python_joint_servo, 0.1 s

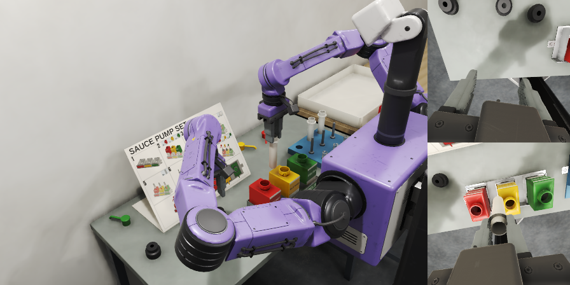R joints 133 21 69 104 -23 -96 102, 409 -18 258, 0 -1 -100, -3 -100 1, 26. L joints 153 72 42 127 -33 -111 68, 387 290 219, 0 0 -100, -26 -97 0, 68. Torso joints 717. Base. Camera -245 817 925, 63 -56 -54, -69 -72 -7
right.servo_j([2.322, 0.364, 1.207, 1.810, -0.395, -1.675, 1.782])
right.gripper.move(0.026)
left.servo_j([2.671, 1.257, 0.725, 2.209, -0.581, -1.933, 1.185])
left.gripper.move(0.068)
torso.move(0.717)
base.move(0.000, 0.000, 0.000)

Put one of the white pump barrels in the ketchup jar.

right.servo_j([2.313, 0.215, 1.247, 1.739, -0.376, -1.633, 1.839])
right.gripper.move(0.021)
left.servo_j([2.670, 1.258, 0.725, 2.210, -0.583, -1.931, 1.184])
